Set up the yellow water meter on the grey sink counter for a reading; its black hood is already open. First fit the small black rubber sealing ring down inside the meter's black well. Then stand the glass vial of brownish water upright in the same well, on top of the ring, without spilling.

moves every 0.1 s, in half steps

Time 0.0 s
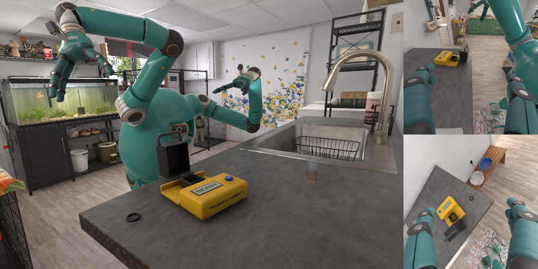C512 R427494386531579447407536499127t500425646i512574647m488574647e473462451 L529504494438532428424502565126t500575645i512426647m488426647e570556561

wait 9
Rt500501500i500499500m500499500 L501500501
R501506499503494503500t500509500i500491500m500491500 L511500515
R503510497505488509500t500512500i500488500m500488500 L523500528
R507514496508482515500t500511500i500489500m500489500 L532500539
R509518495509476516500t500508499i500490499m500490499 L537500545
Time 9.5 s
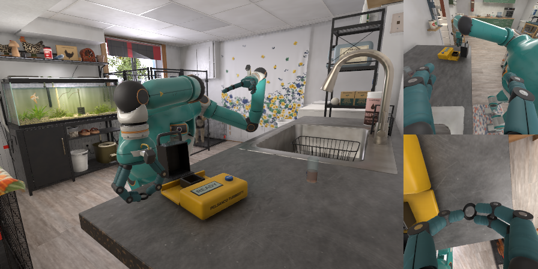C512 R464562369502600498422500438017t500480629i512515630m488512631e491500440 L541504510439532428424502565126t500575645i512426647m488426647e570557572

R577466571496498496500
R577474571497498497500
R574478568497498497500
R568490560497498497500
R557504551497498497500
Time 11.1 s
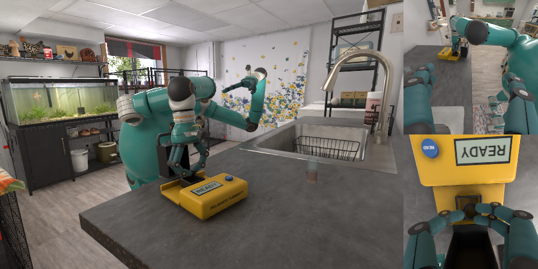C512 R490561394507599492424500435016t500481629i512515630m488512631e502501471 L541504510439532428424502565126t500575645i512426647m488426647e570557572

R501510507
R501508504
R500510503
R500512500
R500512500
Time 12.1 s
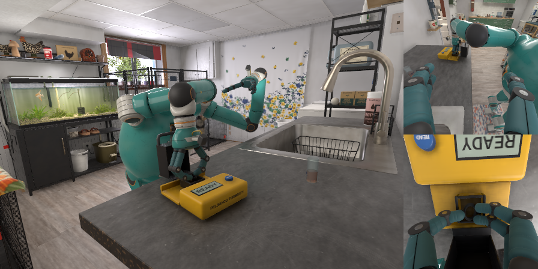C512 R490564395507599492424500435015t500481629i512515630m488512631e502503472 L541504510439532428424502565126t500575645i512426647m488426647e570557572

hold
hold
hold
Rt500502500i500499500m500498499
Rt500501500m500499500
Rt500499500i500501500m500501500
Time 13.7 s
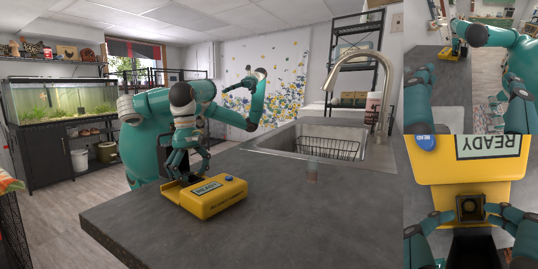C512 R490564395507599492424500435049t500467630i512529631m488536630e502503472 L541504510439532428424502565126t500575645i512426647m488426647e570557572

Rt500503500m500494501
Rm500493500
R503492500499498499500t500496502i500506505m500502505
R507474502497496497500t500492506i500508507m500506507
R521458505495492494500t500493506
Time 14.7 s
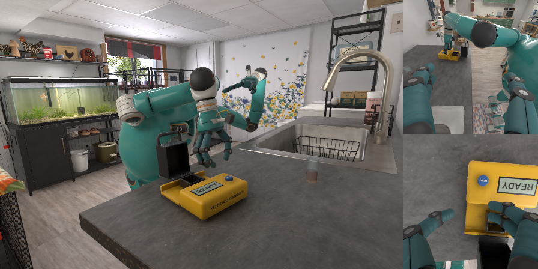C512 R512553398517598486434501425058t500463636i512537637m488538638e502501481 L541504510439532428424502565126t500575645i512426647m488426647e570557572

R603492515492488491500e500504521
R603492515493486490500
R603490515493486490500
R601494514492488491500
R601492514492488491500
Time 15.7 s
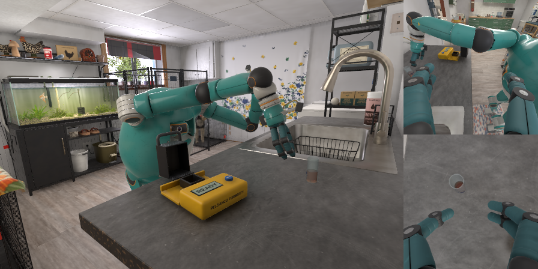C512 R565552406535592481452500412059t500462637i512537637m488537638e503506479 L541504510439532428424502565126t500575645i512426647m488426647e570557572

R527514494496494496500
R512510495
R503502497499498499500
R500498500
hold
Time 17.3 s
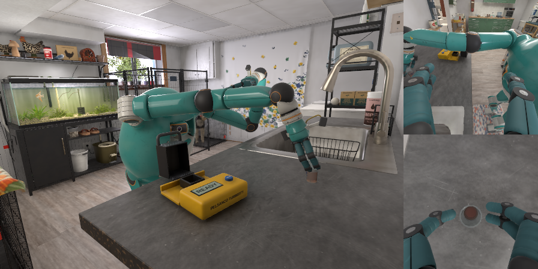C512 R581562404538591481455500411050t500466633i512533633m488533633e503513465 L541504510439532428424502565126t500575645i512426647m488426647e570557572

Rt500501498i500497498m500498498
Rt500511497i500489498m500489498
Rt500511498m500489498
Ri500488499m500489499
Rt500505500i500495500m500495500
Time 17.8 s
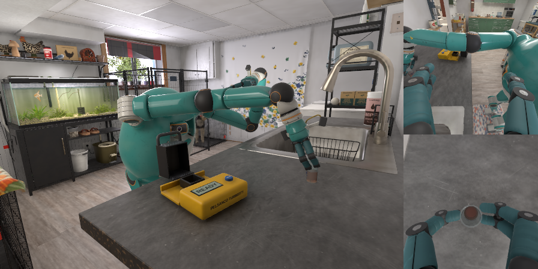C512 R581562404538590481455500411028t500476630i512521630m488521631e503513465 L541504510439532428424502565126t500575645i512426647m488426647e570557572

Ri500495500m500495500
Rt500497500i500501500m500495500
Rt500498499i500498499m500499499
Rt500501497i500497498m500498498
Rt500504497
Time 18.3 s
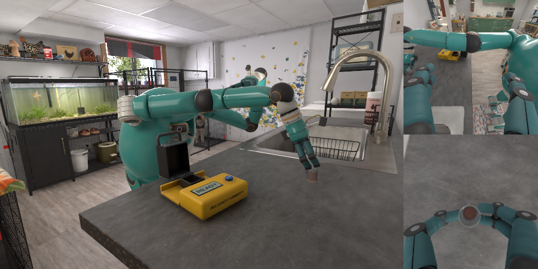C512 R581562404538590481455500411026t500476629i512519630m488519630e503512465 L541504510439532428424502565126t500575645i512426647m488426647e570557572

Rt500502499i500499500m500501500
R500500500t500503500i500497500m500498500
Rt500503500i500496500m500497500
Ri500496499
Rt500504499i500496499m500496499
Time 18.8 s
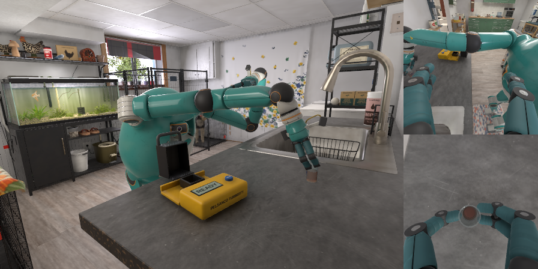C512 R581562404538590481455500411025t500476629i512518631m488518631e503513465 L541504510439532428424502565126t500575645i512426647m488426647e570557572

R500498500t500505499i500496499
R496482501500504500500
R484462503500508500500i500495498m500496498
R457452509500510500500
R433454515501510501500m500495498e503468572
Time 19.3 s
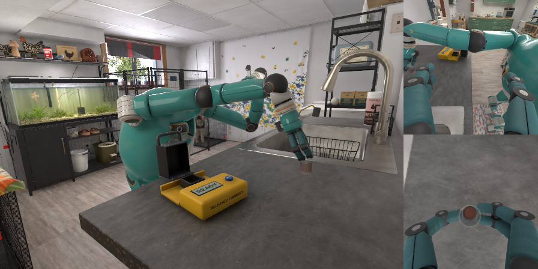C512 R574554405537590479450500414025t500477630i512518631m488519631e503509471 L541504510438532428424502565126t500575645i512426647m488426647e570557572

R416464517501510501500t500505498e500472578
R409474515500512500500i500494497e496480579
R406478515500512500500
R404478513501512501500
R403482509501512501500
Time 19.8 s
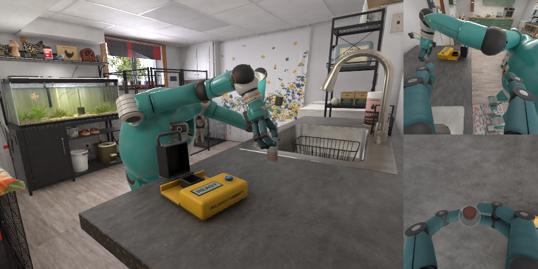C512 R549546408535590475441501420025t500477630i512518631m488518631e502504491 L541504510438532428424502565126t500575645i512426647m488426647e570557572

R402486505501512501500e491482535
R402488496501512501500e492476524
R403490490500512503500e491476514
R403498485500512503500e494480500
R405502478501512501500
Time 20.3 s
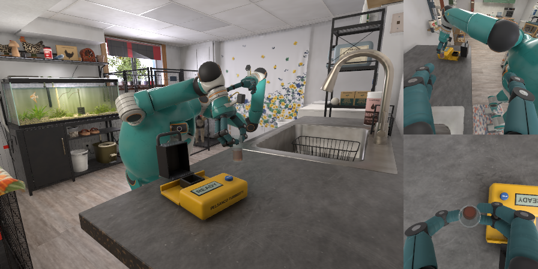C512 R522544406531591471432500427025t500477630i512518631m488518631e500498497 L541504510438532428424502565126t500575645i512426647m488426647e570557572

R408504472501512501500
R410502468501512501500
R412508468501510501500
R418510469500508500500e498478459
R431512474500508500500
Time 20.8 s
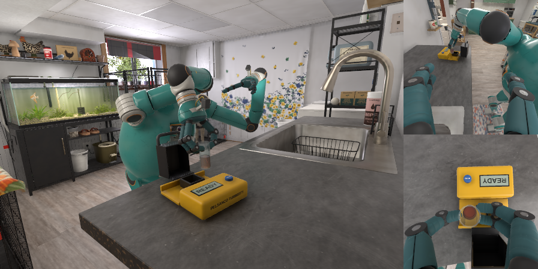C512 R498546397529591469425501433025t500477630i512518631m488518631e500494489 L541504510439532428424502565126t500575645i512426647m488426647e570557572

R445514477500508503500
R463518485500508503500
R479518492500506500500
R492512497500504500500
hold
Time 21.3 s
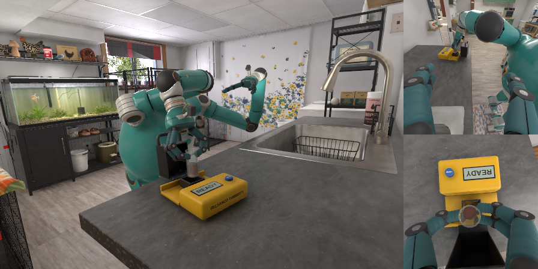C512 R491549394526591467422500438025t500477630i512518631m488518631e500494484 L541504510439532428424502565126t500575645i512426647m488426647e570557572

R500500500
hold
hold
hold
R500502500500500503500
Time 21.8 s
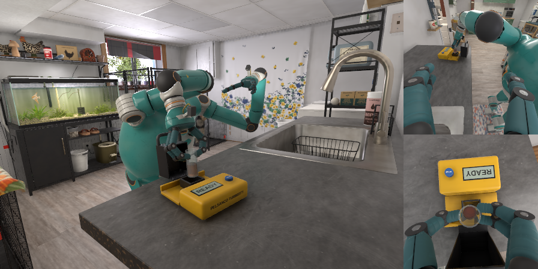C512 R491549394526591467422500438025t500477630i512518631m488518631e500494484 L541504510439532428424502565126t500575645i512426647m488426647e570557572

R500506497502500509500
R502508496502500511500
R502510496
R500512500
R499512501
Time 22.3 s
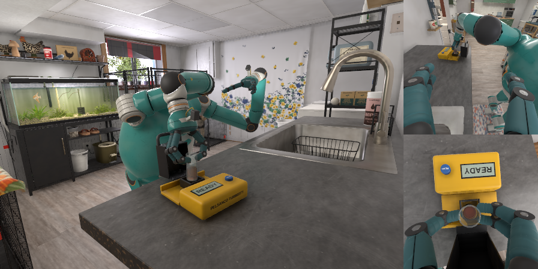C512 R491552394521593468422496437025t500477630i512518631m488518631e501497483 L541504510439532428424502565126t500575645i512426647m488426647e570557572

R500510500
R500510500
R500512500
R500512500
R500510500
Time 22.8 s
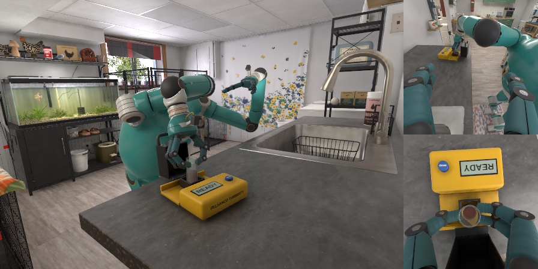C512 R490555394521593468422496437025t500477630i512518631m488518631e502498483 L541504510439532428424502565126t500575645i512426647m488426647e570557572

R500510500
R501512501
R500500500
hold
hold
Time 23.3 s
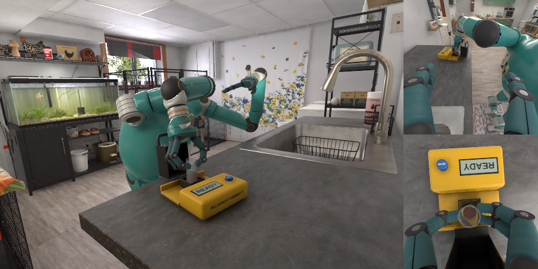C512 R490556393521593468422496437025t500477629i512517630m488518631e502499483 L541504510439532428424502565126t500575645i512426647m488426647e570557572

hold
hold
hold
hold
Rt500503500i500497499m500497499
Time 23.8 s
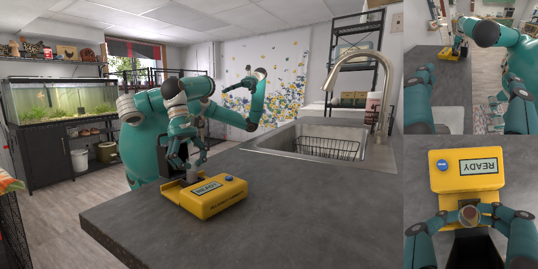C512 R490556393521593468422496437025t500477629i512517630m488518631e502499483 L541504510439532428424502565126t500575645i512426647m488426647e570557572

R501500501t500501500i500499500m500499500
Rt500499500i500501500m500501500
R500500500t500497500i500502500m500503500
Rt500496500i500504500m500504500
Rt500493501i500508500m500508500
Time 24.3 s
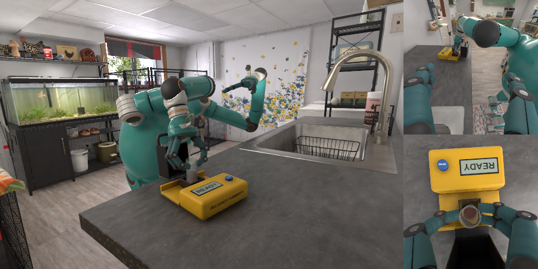C512 R491556394521593468422496437031t500473630i512521631m488521631e502499483 L541504510439532428424502565126t500575645i512426647m488426647e570557572

Rt500492500i500512500m500511500
Rt500495499m500509499
Rt500498499
hold
hold
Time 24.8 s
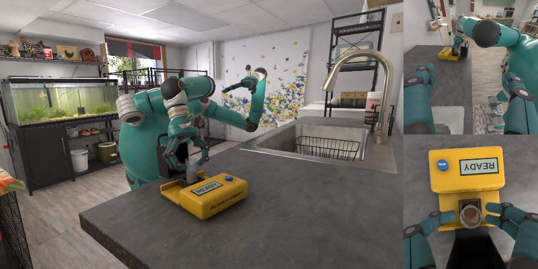C512 R491556394521593468422496437048t500467629i512531631m488531631e502499483 L541504510439532428424502565126t500575645i512426647m488426647e570557572

hold
R496486504t500497505i500507509m500507509
R489468512t500491513i500514516m500514516
R482448522t500479515i500519514m500519514
R476436530
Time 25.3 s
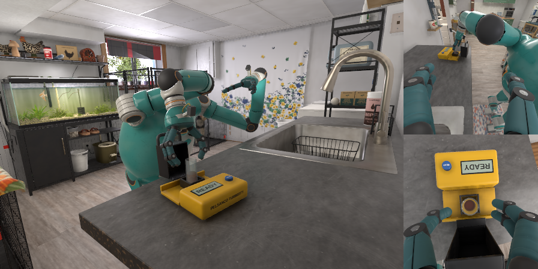C512 R488547397521592468422496437079t500453643i512549646m488548646e501496485 L541504510438532428424502565126t500575645i512426647m488426647e570557572

R471430537t500489504i500507502m500507502
R470432538e481458530
R473442533m500501500e480460523
R479452527
R483464520
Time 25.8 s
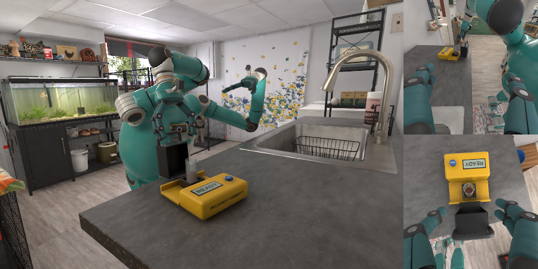C512 R481531406521592468422496437090t500446645i512553647m488552647e496486493 L541504510438532428424502565126t500575645i512426647m488426647e570557572

R488474516
R494486508
hold
hold
hold
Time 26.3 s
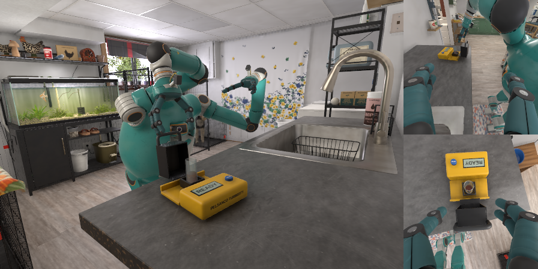C512 R480528407521592468422496437090t500446645i512553647m488553647e495484494 L541504510439532428424502565126t500575645i512426647m488426647e570557572

hold
hold
hold
hold
hold
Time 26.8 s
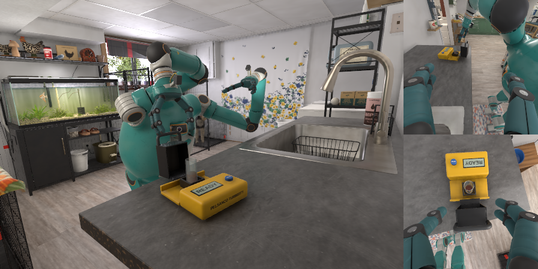C512 R480529407521592468422496437090t500446645i512553647m488553647e495484494 L541504510439532428424502565126t500575645i512426647m488426647e570557572

hold
hold
hold
hold
hold
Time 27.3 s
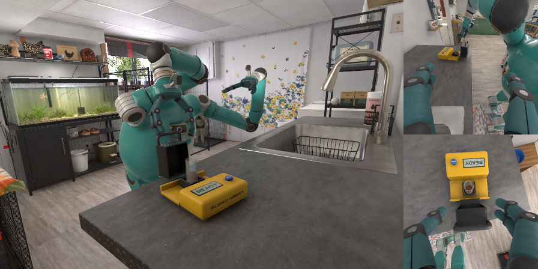C512 R480529407521592468422496437090t500446645i512553647m488553647e495484494 L541504510439532428424502565126t500575645i512426647m488426647e570557572

done
